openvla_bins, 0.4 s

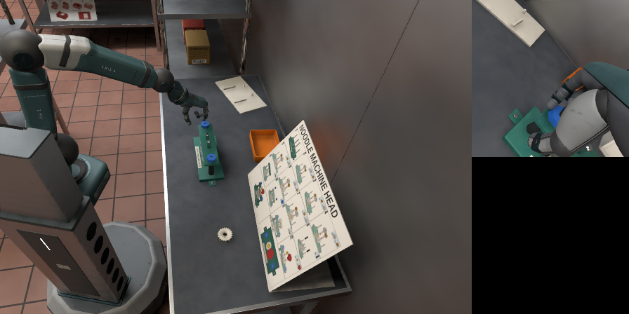R -148 -138 1167, -7 68 73, 91 -26 32, 25, tips 15 19 124, 15 75 125, 6 44 74. Base. Camera 883, 7 -68 -73

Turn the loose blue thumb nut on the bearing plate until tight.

147 133 125 129 133 132 66 128 128 128 128 128 128 128 128 128 128 128 128
